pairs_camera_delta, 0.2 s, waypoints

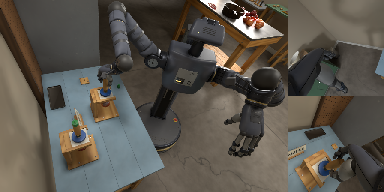R -207 -72 863, -18 63 76, -76 -58 30, 34, tips 15 22 124, 24 71 125, 6 71 125, -10 40 65, -21 39 59. L 304 144 569, -19 62 76, 16 -74 65, 96, tips 15 12 123, 21 -106 124, 4 -106 125, -13 -107 122, -28 -104 102. Base. Camera 915, 19 -62 -76

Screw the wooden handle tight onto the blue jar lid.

R: position x=+1 y=+0 z=+1 rotation rx=+8.7 ry=-29.6 rz=-35.4 thumb thumb_x=-1 thumb_y=+0 thumb_z=+0 index index_x=+0 index_y=-1 index_z=+0 middle middle_x=+0 middle_y=-1 middle_z=+0 ring ring_x=+0 ring_y=+1 ring_z=+0 little little_x=+1 little_y=+0 little_z=-1 | L: position x=+0 y=+0 z=+1 rotation rx=-0.1 ry=+0.0 rz=+0.0 | base forward=+0 left=+0 turn_left=+0.1
